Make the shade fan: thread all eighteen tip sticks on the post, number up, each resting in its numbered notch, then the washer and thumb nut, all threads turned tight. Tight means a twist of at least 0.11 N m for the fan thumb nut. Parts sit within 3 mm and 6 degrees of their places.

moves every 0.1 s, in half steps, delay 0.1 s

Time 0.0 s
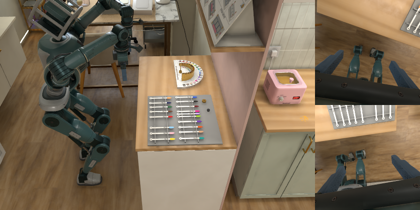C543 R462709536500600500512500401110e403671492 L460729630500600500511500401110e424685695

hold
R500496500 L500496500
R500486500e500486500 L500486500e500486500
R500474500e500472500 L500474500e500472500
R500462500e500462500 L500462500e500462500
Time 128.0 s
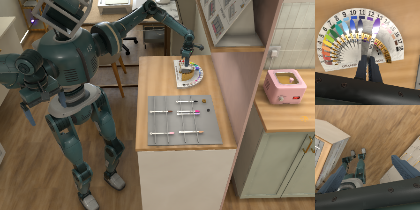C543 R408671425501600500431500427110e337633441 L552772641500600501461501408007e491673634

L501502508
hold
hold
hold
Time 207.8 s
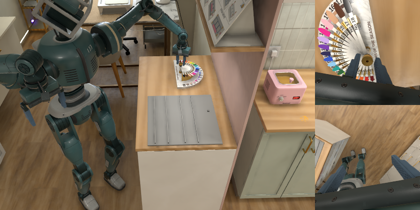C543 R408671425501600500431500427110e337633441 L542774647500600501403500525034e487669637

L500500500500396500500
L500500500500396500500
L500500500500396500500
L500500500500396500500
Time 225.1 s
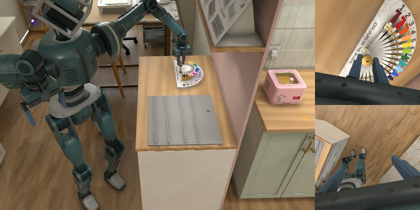C543 R409671425500600500431500427110e337633441 L542774647500600501598499519025e491666633

L498502500500604500500e495504506
L498502500500604500500
L498502500500604500500
L498502500500604500500
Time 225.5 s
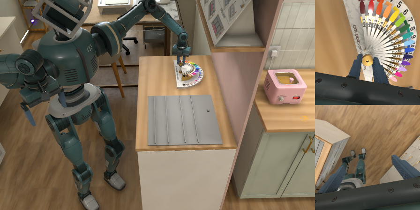C543 R409671425500600500431500427110e337633441 L542774647500600501583500444025e489667635

L498502500500606500500
L498502500500606500500
L498502500500604500500
L498502500502604500500
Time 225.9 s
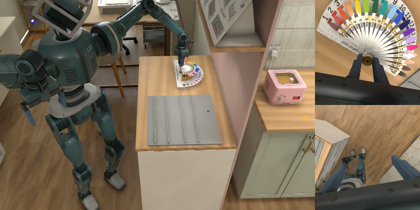C543 R408671425500600500431500427110e337633441 L542774647500600500519500402025e488669637

L498502500502606500500
L498502500500604500500
L498502500500604500500
L498502500502604500500
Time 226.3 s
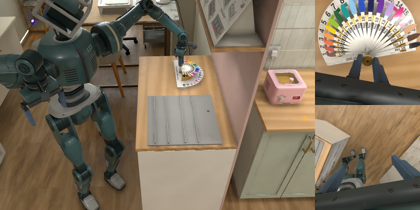C543 R408671425501600500431500427110e337633441 L542774647501600500444501417025e486670638

L498502500502604500500
L498502500500604500500
L500502500500604500500
L500502500502604500500
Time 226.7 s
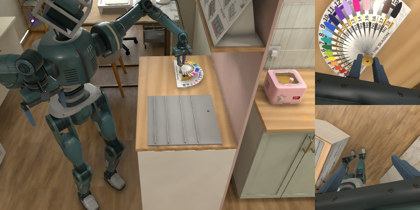C543 R408671425501600500431500427110e337633441 L542774647501600500402501482025e485672639

L500502500502604500500
L500502500500604500500
L500500500500604500500
L500500500500604500500
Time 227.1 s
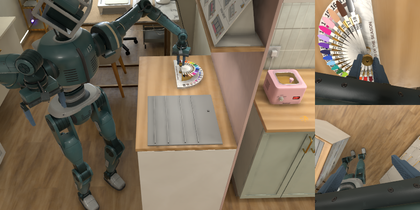C543 R408671425501600500431500427110e337633441 L542774647500600501417500556025e483673640

L500500500500596500500
L500500500500560500500
L500500500500522500500
hold
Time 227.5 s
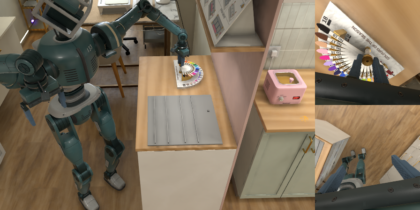C543 R408671425501600500431500427110e337633441 L542774647500600501452500588025e483674641

hold
L500500500500498500510
L500500500500500500509
L500500500500500500500
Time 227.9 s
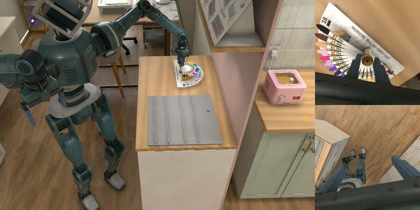C543 R408671425501600500431500427110e337633441 L542774647500600501452500588034e483674641

hold
L500500500500492500500
L500500500500456500500
L500500500500418500500
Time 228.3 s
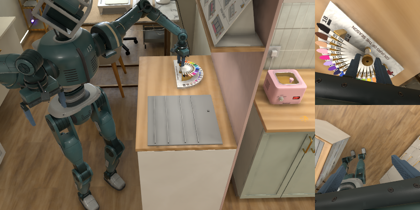C543 R408671425501600500431500427110e337633441 L542774647500600501440500580034e483674641

L500500500500400500500
L500502500500396500500
L500502500500396500500
L502500500500396500500
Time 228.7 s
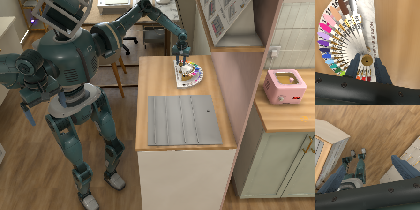C543 R408671425501600500431500427110e337633441 L542775647500600501401500515034e484672640

L500500500500398500500
L500500500500396500500
L500500500500396500500
L500500500498398500500
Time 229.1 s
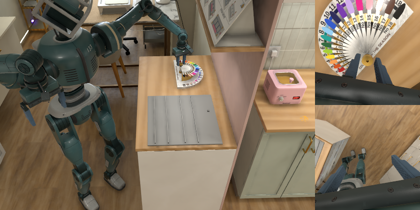C543 R408671425501600500431500427110e337633441 L542774647500600501419501441034e485671639

L500500500498396500500
L500500500500396500500
L500500500500396500500
L500500500500396500500
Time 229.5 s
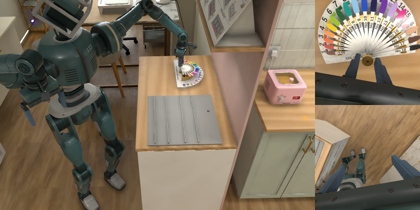C543 R408671425501600500431500427110e337633441 L542775647500600501485501401034e487670638

L500500500500396500500
L500500500500396500500e511488487
L500500500500396500500
L498500500500396500500
